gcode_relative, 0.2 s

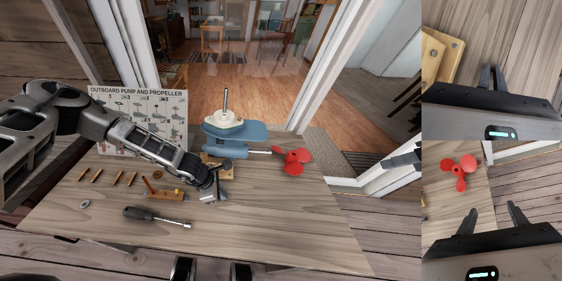R 357 -439 232, 34 0 -94, 0 -100 0, 66. L 347 -18 16, 6 -50 -86, -99 -12 0, 9. Base. Head 5 45. Camera 121 7 511, 71 6 -71, 9 -100 0

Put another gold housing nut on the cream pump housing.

T2 G91 G1 X0.0 Y0.1 Z13.0 A0.0 B0.0 C0.0 S0.2
